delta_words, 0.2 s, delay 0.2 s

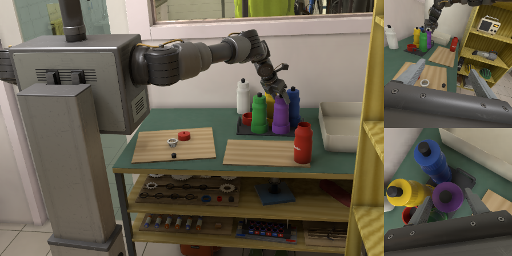R 362 660 1711, 43 85 30, 56 0 -83, 71. L -295 551 1549, 98 18 -6, -6 0 -100, 96. Base. Camera 830, -3 41 91, 100 7 0

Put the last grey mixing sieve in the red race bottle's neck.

R up 3 near 1 tipaway 0 open 7 L right 0 B500500500
